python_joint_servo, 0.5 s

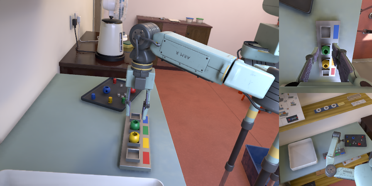R joints -84 99 78 106 78 98 58, 636 232 77, 0 0 -100, -99 -12 0, 40. Torso joints 559. Camera 579 837 440, 8 -90 -44, -98 -14 11
arm.servo_j([-1.459, 1.736, 1.369, 1.858, 1.354, 1.718, 1.017])
arm.gripper.move(0.040)
torso.move(0.559)

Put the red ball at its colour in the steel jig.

arm.servo_j([-1.259, 1.765, 1.371, 1.940, 1.313, 1.682, 0.820])
